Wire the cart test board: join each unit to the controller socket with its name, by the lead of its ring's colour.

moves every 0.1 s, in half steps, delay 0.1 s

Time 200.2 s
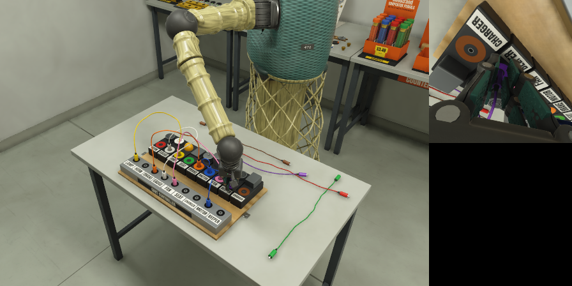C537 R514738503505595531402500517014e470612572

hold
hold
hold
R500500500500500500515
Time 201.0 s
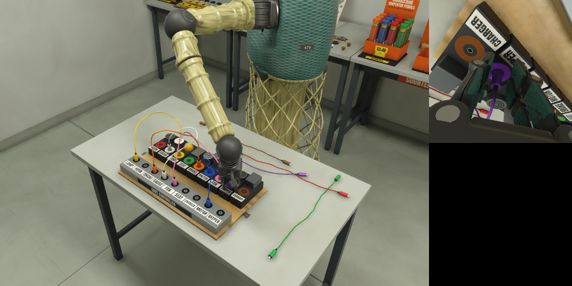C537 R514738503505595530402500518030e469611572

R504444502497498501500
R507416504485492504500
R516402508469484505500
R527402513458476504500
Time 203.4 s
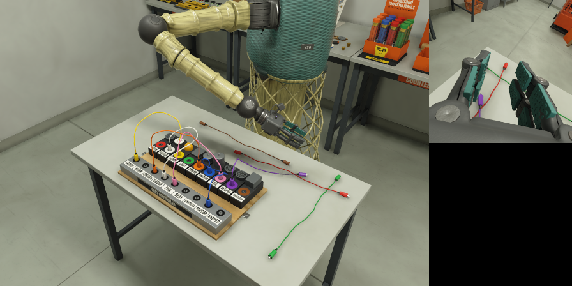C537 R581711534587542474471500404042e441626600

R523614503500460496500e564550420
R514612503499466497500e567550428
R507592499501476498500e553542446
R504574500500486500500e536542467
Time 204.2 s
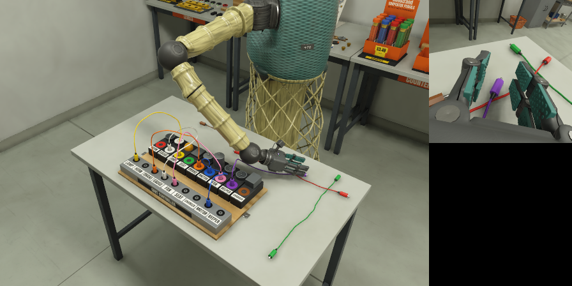C537 R587745535592537508509500400042e460642578

hold
hold
R501500498
R501502498
hold
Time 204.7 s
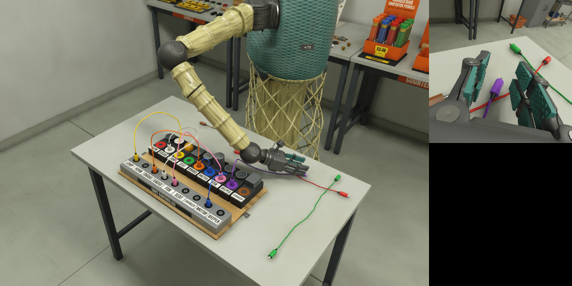C537 R587745535592538508509500400042e460642578

R503502499
hold
hold
R501500503501502498500
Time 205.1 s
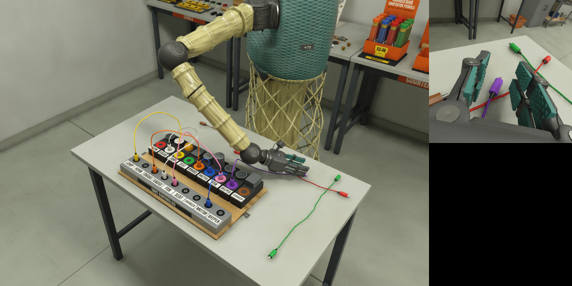C537 R587746535592538508509500400042e460643578

R499500502500514496500
R499502502499526493500
R496502503498530490500
R495502502500528491480
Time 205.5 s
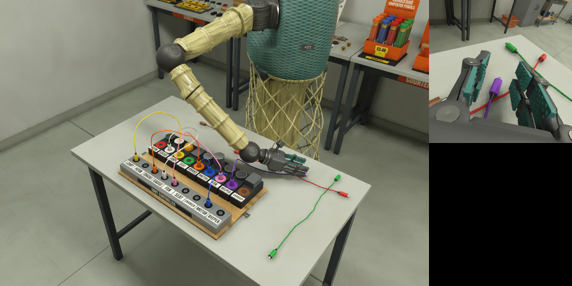C537 R587746535594535499499500400042e455648583

R497506501501518494500
R502510501
R503512499
R503510499
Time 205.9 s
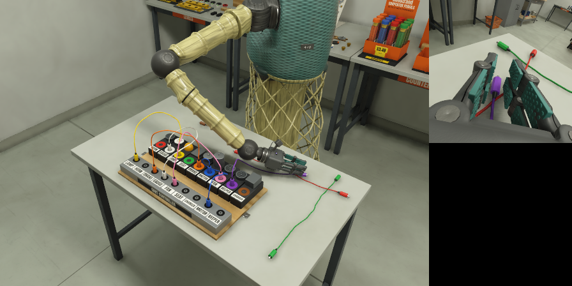C537 R587747535594531487486500401022e450656590

R503510499
R504510500
R509508500
R509508500
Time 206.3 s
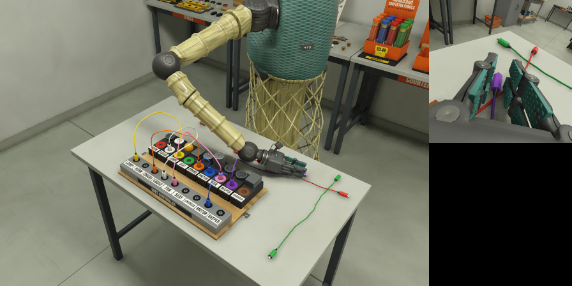C537 R587750535594530487486500401022e451658590

R499500502
hold
R500500500
hold
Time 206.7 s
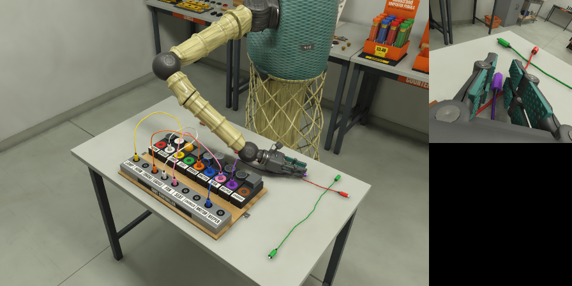C537 R587750535594530486486500401022e451659590

hold
hold
hold
R502500501500500500478
hold
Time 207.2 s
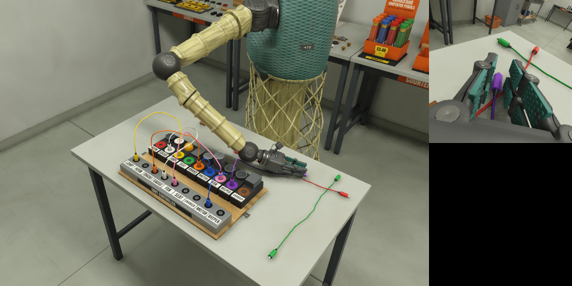C537 R587750535594530486486500401022e451659590

hold
hold
R501498503
R507492512
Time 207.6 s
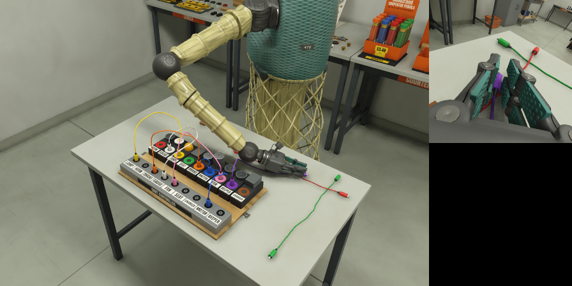C537 R588750535594530486486500401014e451659590

R514486522
R516496526
R515508523
R511508514
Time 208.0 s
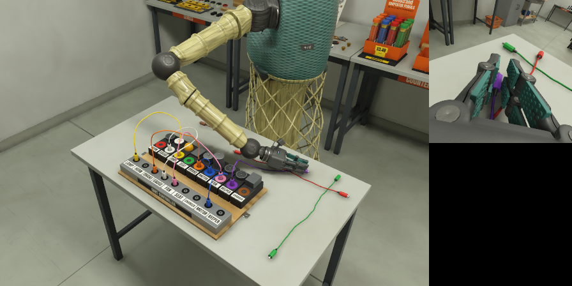C537 R590749540594531486486500401014e450659591

R503504504500500500528
R500500500
hold
hold
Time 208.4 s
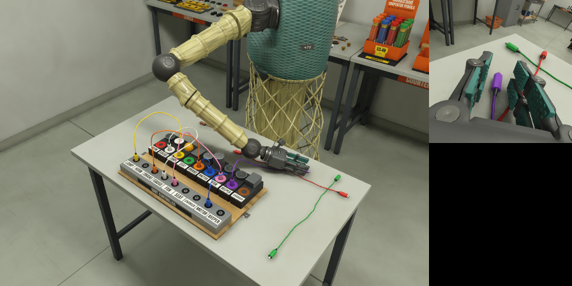C537 R591750541594530486486500401043e450661591

R498498499
R488486501
R480476504
R487482505
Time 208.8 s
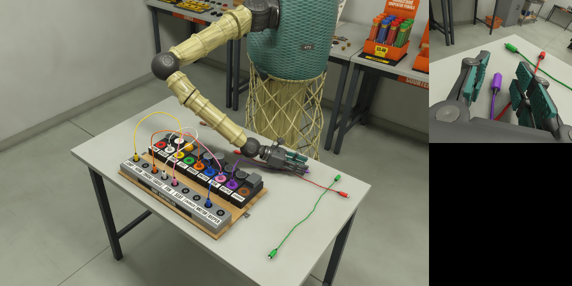C537 R589748541594530486486500401043e449659592

hold
hold
hold
hold
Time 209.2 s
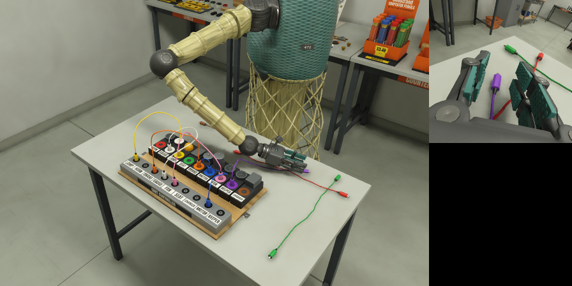C537 R588746541594530486486500401043e448657593

R499500502500502500500
R500500500500504500485
R502504501
R503508499
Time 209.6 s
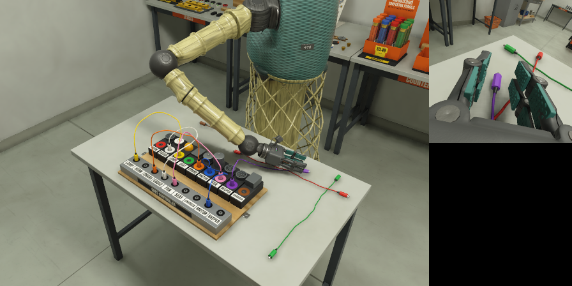C537 R588747541594530485484500401031e447658594

R503512499
R504512500
R504510500
R507508499
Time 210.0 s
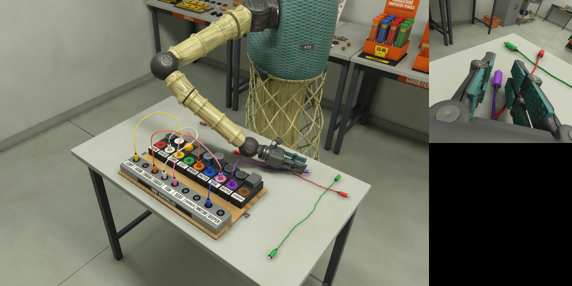C537 R588749541594530485484500401028e448660593

R508508497
R508508497
R508508497
R508508497
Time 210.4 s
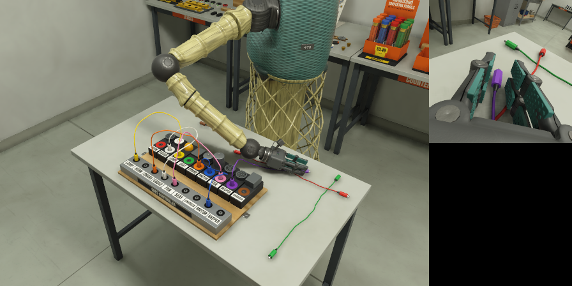C537 R590751540594530485484500401027e449662593

R500500500
R499500502
hold
hold
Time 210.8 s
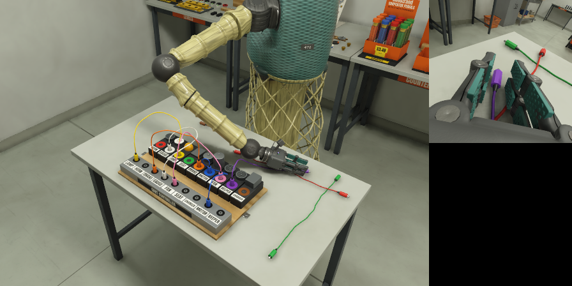C537 R590751540594530485484500401028e449662592

hold
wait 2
R500498500500500500472
hold
hold
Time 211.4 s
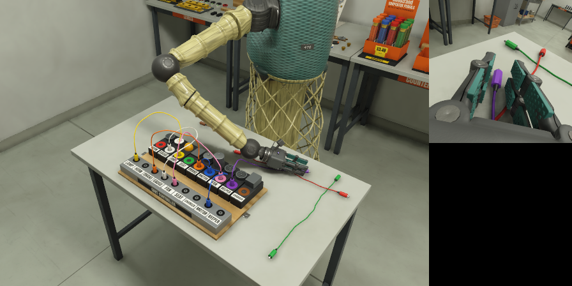C537 R590751541594530485484500401025e449662593

hold
R502492501
R502456501
R502424501
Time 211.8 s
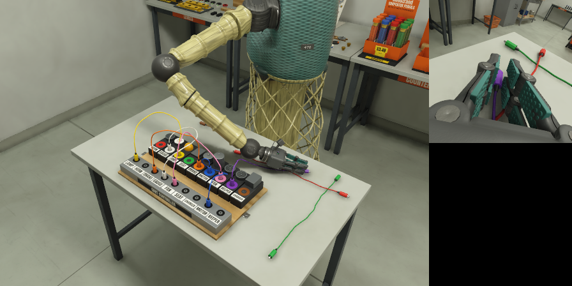C537 R590750541594530485484500401014e449661593

R502442501
R502478501
R500498500500500500500
hold
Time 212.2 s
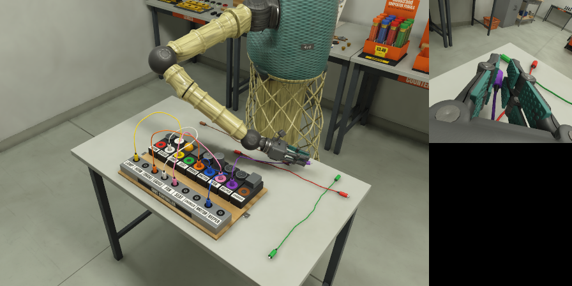C537 R590739541594530485484500401014e447654593

hold
hold
hold
R503500499
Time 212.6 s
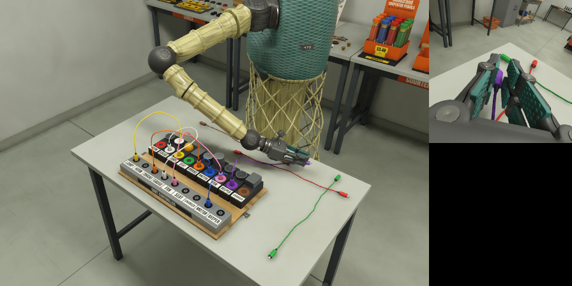C537 R590739541594531484484500401014e447654594

R502500501
R502500501
hold
R502500501
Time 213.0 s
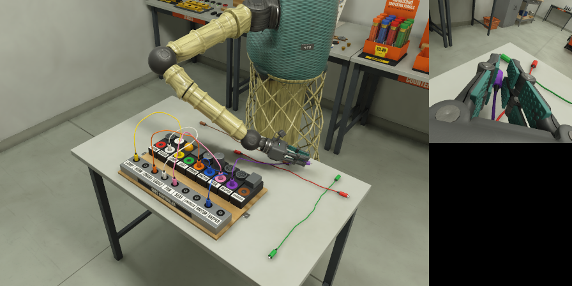C537 R590739541594531484484500401014e447654593

hold
hold
R500464500500506504500
R496428498502512510500
R487412496504520515500
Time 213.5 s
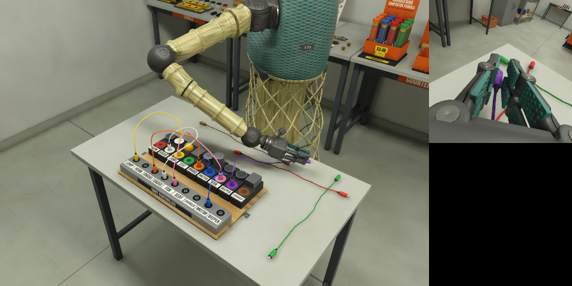C537 R590735540593533482481500402014e446653594

R477412489505524518500
R467420477506528519500
R456434467509530522500
R446444460513534524500
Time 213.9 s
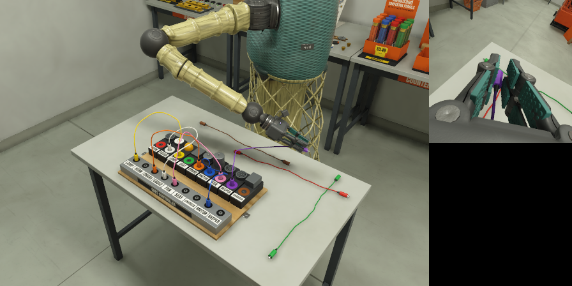C537 R584717537582546466462500407014e439639601

R439452452516540526500
R434462448517544529500e502436505
R433474442522546529500e510444494
R434482439524546528500e521450479
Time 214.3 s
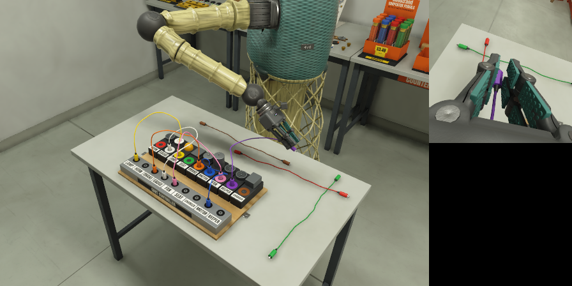C537 R570707526559564451436500423014e438623604

R437488438528548525500
R437492438529548523500
R438492436530548521500
R438494436531546518500
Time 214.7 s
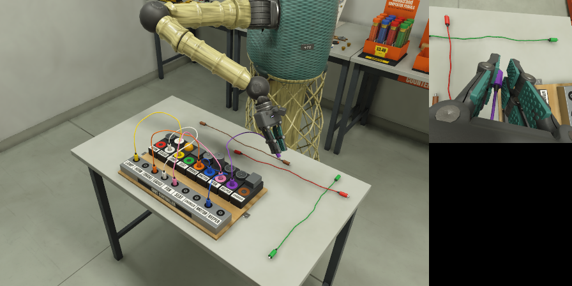C537 R556705513530582451414501449014e443612599

R437496433533546514500
R433498432534546512500e544474457
R433498432533546510500
R433498432533546505500
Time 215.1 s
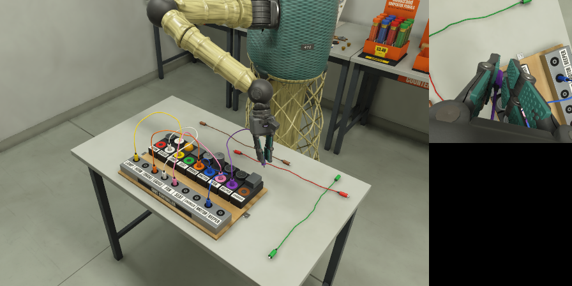C537 R541704499507594467402501482014e452604591

R431498432532544503500
R426500432531542500500
R424502432530542497500
R422502432529540496500
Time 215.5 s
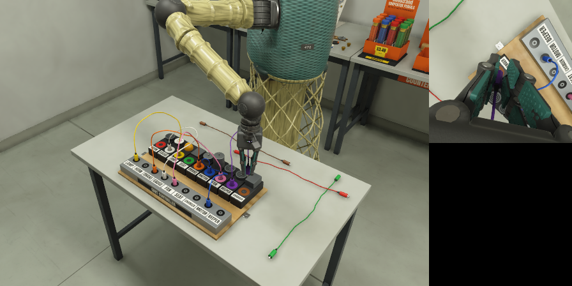C537 R525704485499600491401501515014e460604582

R418508435528540494500
R417512437524538492500
R416522436522536491500
R416536439521534490500
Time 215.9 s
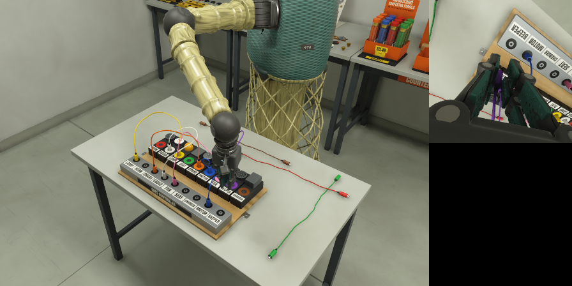C537 R507706470506599512410500543014e468610573

R431564450519532489500
R452586467516528490500
R483598494510520494500
R511594519505512498500
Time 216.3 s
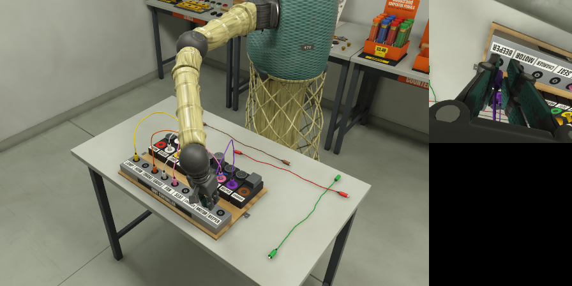C537 R494720461518595523422500562014e480628563

R531560537
R537526543500500500500
R524504528
hold
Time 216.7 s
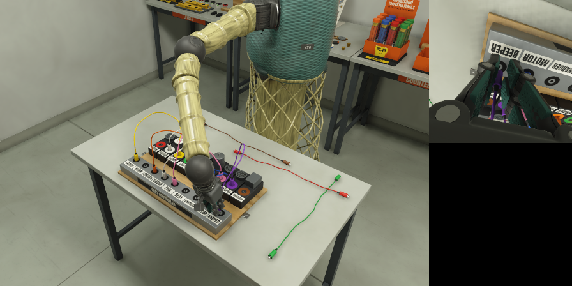C537 R500732468519595524424499565014e477633564

hold
hold
hold
hold
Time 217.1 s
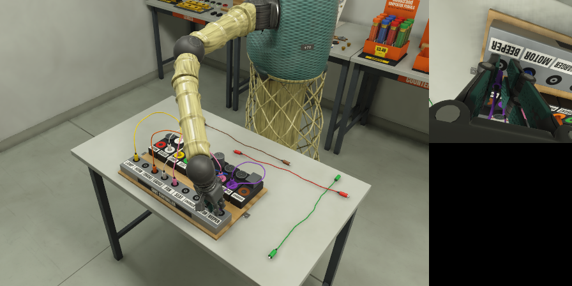C537 R500732468520595524424499565014e477632565

R501496503
hold
hold
hold
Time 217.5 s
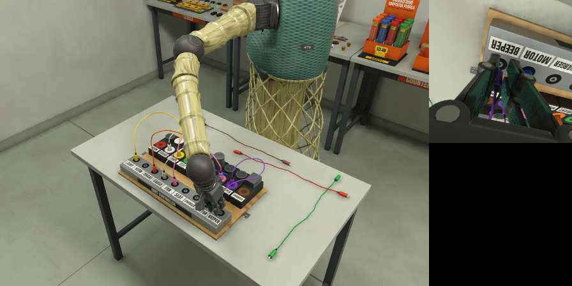C537 R500732468520595524424499565014e476632565

hold
hold
R502504501
R503512499
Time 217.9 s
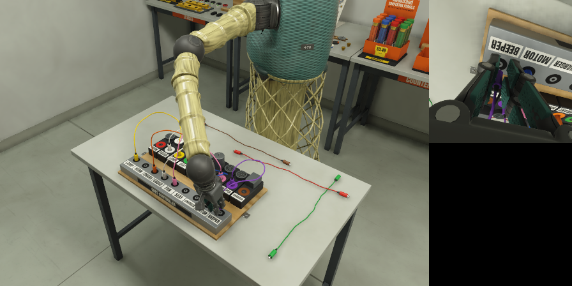C537 R500732468520595524424499565014e476632565

R503514499
R502510501
R502508501
R502508501
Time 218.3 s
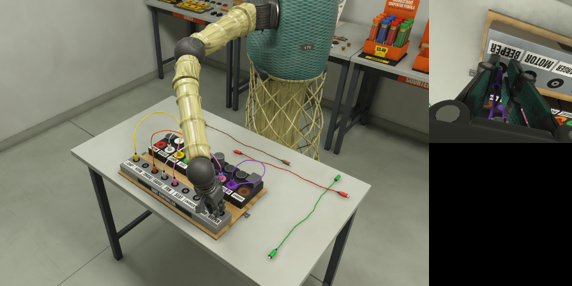C537 R500735468520595524424499565014e477634564

R502512501
R502516501
R502518501
R502520501
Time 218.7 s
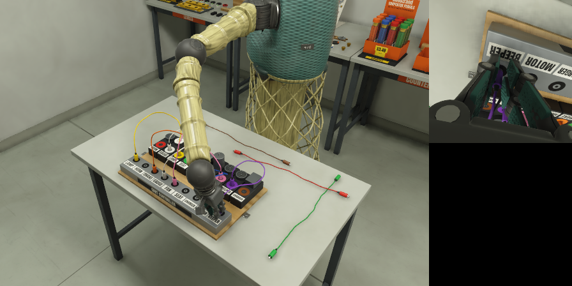C537 R500737468520595525424499565014e478635564

R502522501497500501500
R502522501
hold
hold
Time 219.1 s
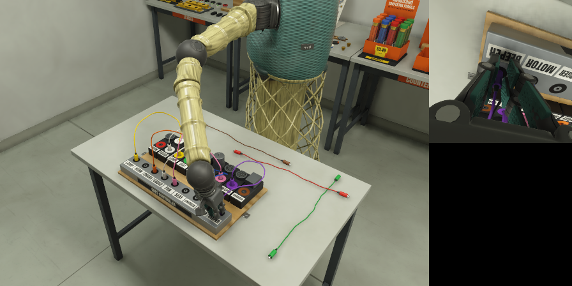C537 R500738468520595524424500564014e478636564

R500510500
R500500500
R500498500
hold
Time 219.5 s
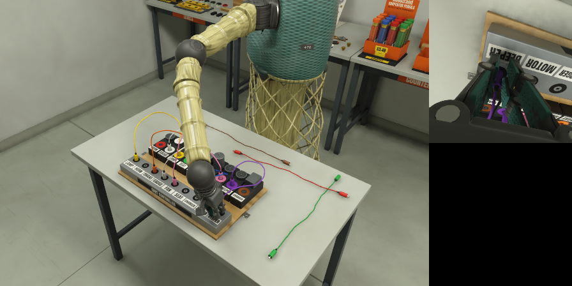C537 R500738468520595524424500564014e478636564

hold
R502498501500500500515
hold
hold
hold
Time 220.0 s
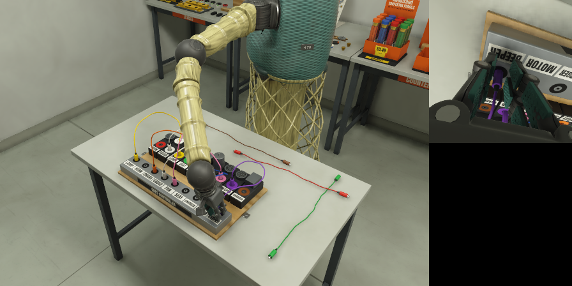C537 R500738468520595524424500564030e478636564

R500478500
R500444500
R502408501
R503386504
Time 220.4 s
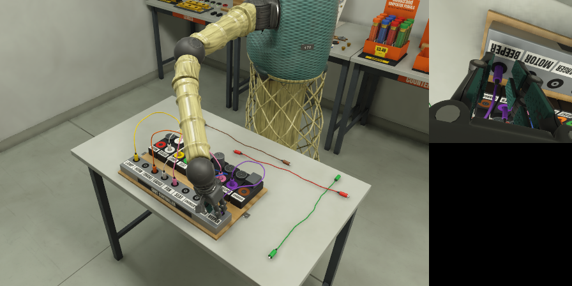C537 R500732468520595524424500564030e476632565

R503378504
R502382501500500500500
R502400501
R500420500
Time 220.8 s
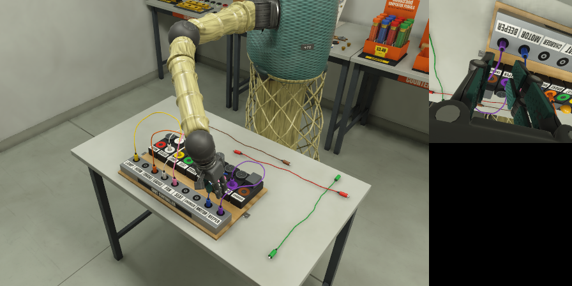C537 R500707468520595523424500564030e472619569

R502448501
R502476501
hold
hold
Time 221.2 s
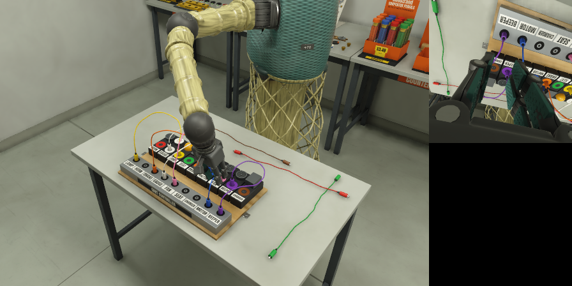C537 R500695468520595523424500564030e471614571

hold
hold
R503500499
hold
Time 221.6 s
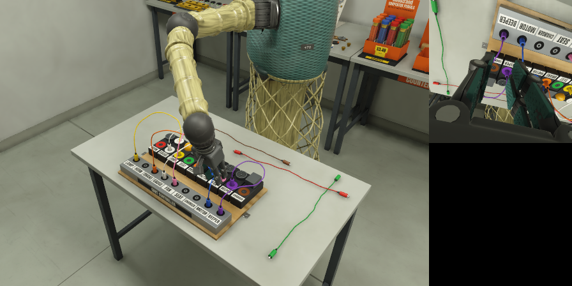C537 R500696468520595524424500564030e471614570

hold
hold
hold
B498500495
B492500481
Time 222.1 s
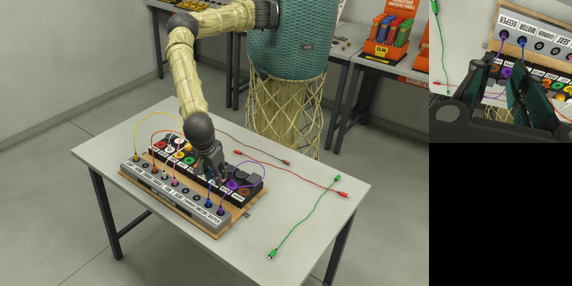C537 R500696468520595524424500564030e471614570

R498498504 B486500463
R495494511498502499500 B481501449
R493494510 B480501446
B484501455
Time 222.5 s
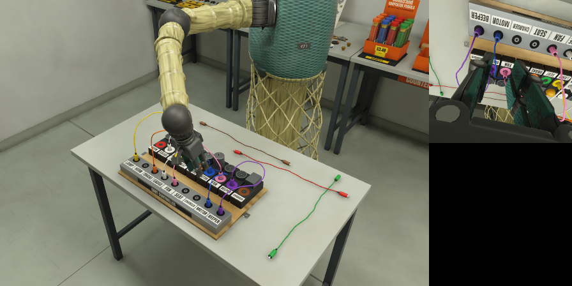C537 R480696483522595522430500571030e460614588

B491500474
R513504491
R519502489
hold
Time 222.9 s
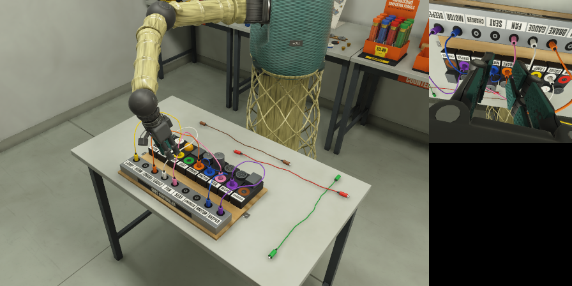C537 R459696500525595519437501577030e450614606

hold
hold
hold
hold
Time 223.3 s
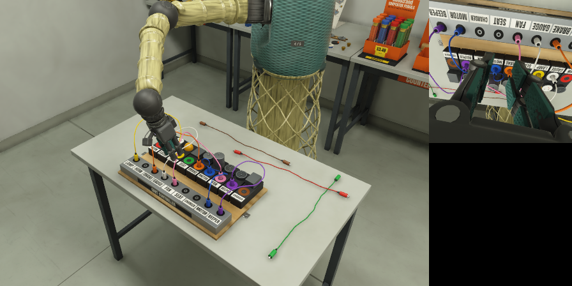C537 R463695499524595519436500577030e451613605

hold
hold
R511492501
R535476502498496504500
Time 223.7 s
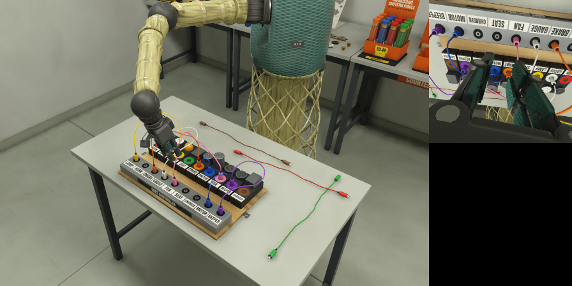C537 R461697499524595519437500577030e451614605

R561464499494490508500
R589468499490482511500
R611484501488478512500
R618494500487476513500
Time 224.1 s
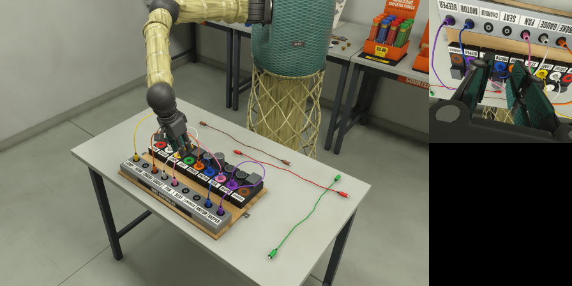C537 R473691499518597517431500572030e452608605

R619494498484474514512
R621494499481472515500
R622492502480470514500
R619492503478468514500
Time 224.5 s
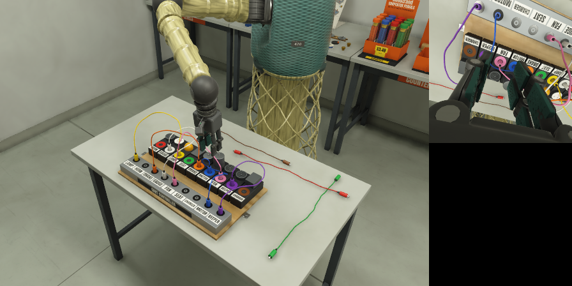C537 R499690499504600507418499557042e457600603

R615492503477468511500
R615494503475466510500
R612494504473466509500e527478486
R613494507472466506500
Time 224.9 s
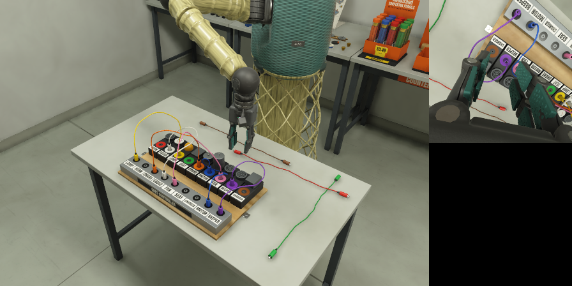C537 R524688499495599489407499536042e464592600

R613494507471464504500
R613494507471464504500
R610496507470464501500
R609496509470464498500
